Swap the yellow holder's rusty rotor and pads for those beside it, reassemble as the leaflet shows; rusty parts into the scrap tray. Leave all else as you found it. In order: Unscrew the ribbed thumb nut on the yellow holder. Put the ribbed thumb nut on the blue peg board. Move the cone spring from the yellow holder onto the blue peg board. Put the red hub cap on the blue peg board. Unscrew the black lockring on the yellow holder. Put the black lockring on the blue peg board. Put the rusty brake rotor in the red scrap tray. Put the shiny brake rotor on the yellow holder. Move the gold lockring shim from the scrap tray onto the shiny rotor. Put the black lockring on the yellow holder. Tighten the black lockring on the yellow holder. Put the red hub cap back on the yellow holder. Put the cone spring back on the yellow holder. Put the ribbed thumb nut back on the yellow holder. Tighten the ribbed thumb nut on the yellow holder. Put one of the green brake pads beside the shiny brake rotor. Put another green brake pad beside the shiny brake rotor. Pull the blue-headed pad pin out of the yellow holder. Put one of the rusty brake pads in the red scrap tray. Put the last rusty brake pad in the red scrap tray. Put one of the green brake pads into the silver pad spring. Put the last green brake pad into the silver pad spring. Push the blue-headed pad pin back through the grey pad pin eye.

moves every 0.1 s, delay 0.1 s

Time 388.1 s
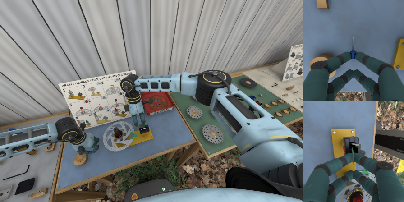C549 R487624321510595471528470409000t519494629i519505630m481505631r481495631e553558315 L425646296500600500595500531004t519510631i519489632m481495630r481505630e380553247

R505498486531500512500t500523486i499464472 Li498526486
R503500490519499508500i499464472 Li498526486
R501501495i499465472 Li498526486
R500503499501500501500i499465472 Li498526486
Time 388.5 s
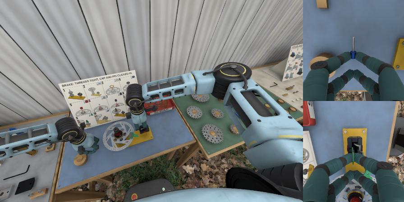C549 R488624318499600503530503405000t519494629i519505630m481505631r481495631e563552316 L425646296500600500595500531004t519510631i519489632m481495630r481505630e379553248

R500502501494500499500i499464472 Li498526486
R500500502489500499500i499464472 Li498526486
R502499504485500502500i499464472 Li498526486
R503498505483500506500i499464472 Li498526486
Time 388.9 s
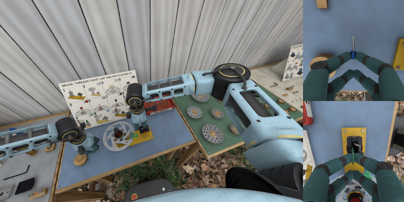C549 R488625319499600497530497405000t519494629i519505630m481505631r481495631e563553315 L425646296500600500595500531004t519510631i519489632m481495630r481505630e380553247

R505498505485501512500i499464472 Li498526486
R507498503489501515500i499464472 Li498526486
R506498502494501513500i499464472 Li498526486
Ri499464472 Li498526486
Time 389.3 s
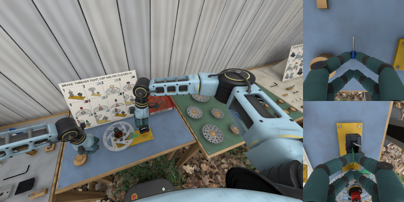C549 R489624320488597481531486406000t519494629i519505630m481505631r481495631e568556315 L425646296500600500595500531004t519510631i519489632m481495630r481505630e380553247

R502499500i499464472 Li498526486
Ri499464471 Li498526486
Ri499464471 Li498526486
Ri499464471 Li498526486
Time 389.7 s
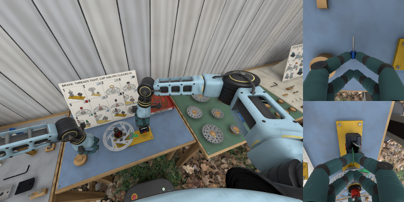C549 R489624320483597480531486406000t519494629i519505630m481505631r481495631e572558314 L425646296500600500595500531004t519510631i519489632m481495630r481505630e380553247

R501500499501500497500i499464471e495496501 Li498526486
R501501498503499492500i499464471e485491503 Li498526486
R500501498506499487500i499464471 Li498526486
R499502498507499485500i499464471 Li498526486
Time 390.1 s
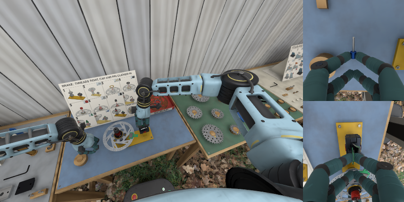C549 R489625320487597481531486406000t519494629i519505630m481505631r481495631e571557314 L425646296500600500595500531004t519510631i519489632m481495630r481505630e379553247

R498502498507499485500i499464471 Li498526486
R498503498507499487500i499464471 Li498526486
R497503497506499490500i499464471 Li498526486
R497503497505499494500i499464471 Li498526486
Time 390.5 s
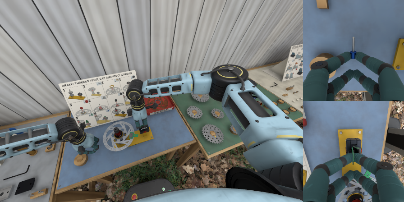C549 R489626320503599489530488405000t519494629i519505630m481505631r481495631e562554315 L425646296500600500595500531004t519510631i519489632m481495630r481505630e380553247

R498504497504500498500i499464471 Li498526486
R500505497504500504500i499464471 Li498526486
R501505497504500506500i499464471 Li498526486
R502506498i499464471 Li498526486
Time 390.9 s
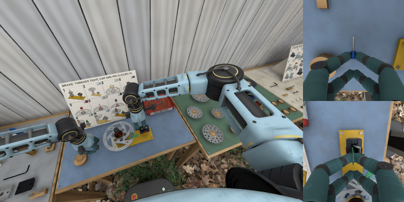C549 R488627319505600493530492405000t519494629i519505630m481505631r481495631e559553315 L425646296500600500595500531004t519510631i519489632m481495630r481505630e380553247

R501505498i499464471 Li498526486
Ri499464471 Li498526486
Ri499464471 Li498526486
Ri499464471 Li498526486
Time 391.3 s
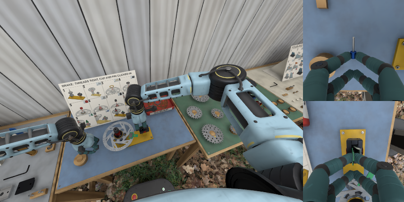C549 R488628319502600496530495405000t519494629i519505630m481505631r481495631e560553316 L425646296500600500595500531004t519510631i519489632m481495630r481505630e379553248

Ri499464471 Li498526486
Ri499464471 Li498526486
Li498526486
R499500498 Li498526486
R499496498 Li498526486
R499493498 Li498526485
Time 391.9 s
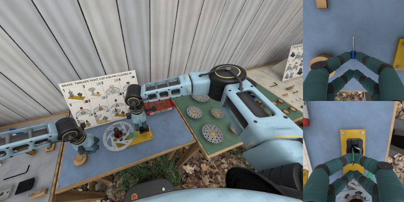C549 R488628319502600496530495405000t519494629i519505630m481505631r481495631e560553316 L425646296500600500595500531004t519510631i519489632m481495630r481505630e379553248

R500491499 Li498526485
R501489499 Li498526486
R501488499 Li498526486
R501488499 Li498526486
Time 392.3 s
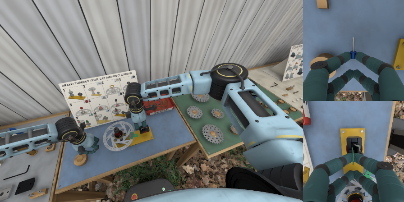C549 R488625319502600495530495405000t519494629i519505630m481505631r481495631e561552315 L425646296500600500595500531004t519510631i519489632m481495630r481505630e380553247

R501488499 Li498526486
R501487499 Li498526486
R501487500498500500500 Li498526486
R500489505491500497500 Li498526486
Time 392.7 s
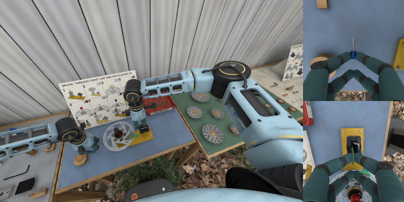C549 R488621319502600495530495405000t519494629i519505630m481505631r481495631e562551315 L425646296500600500595500531004t519510631i519489632m481495630r481505630e380553247

R498492511481500494500 Li498526486
R495498516470500490500 Li498526486
R494501518465500488500 Li498526486
R495502513472500491500 Li498526486
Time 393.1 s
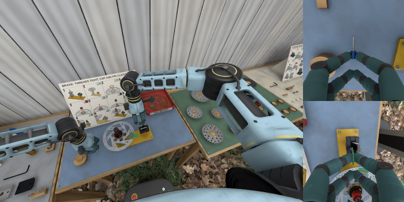C549 R487619322509596474529472408000t519494629i519505630m481505631r481495631e557552316 L425646296500600500595500531004t519510631i519489632m481495630r481505630e379553248

Li498526486
R500500500494500499500 Li498526486
Li498526486
Li498526486
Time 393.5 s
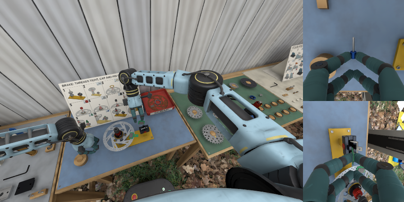C549 R486619324515588455527453416000t519494629i519505630m481505631r481495631e546557314 L425646296500600500595500531004t519510631i519489632m481495630r481505630e380553247

Li498526485
R497498501496508501500 Li498526485
R491494504487522503500 Li498526486
R487492506479536505500i499464470 Li498526486
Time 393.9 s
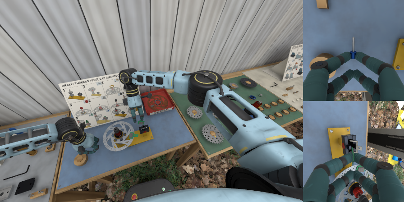C549 R485619324512587453524451416000t519494629i519505630m481505631r481495631e545558314 L425646296500600500595500531004t519510631i519489631m481495630r481505630e380553247

R485493506474544507500 Li498526486
R485498507473547507500 Li498526485
R486505506472548507500 Li498526485
R487512505472549507500 Li498526486
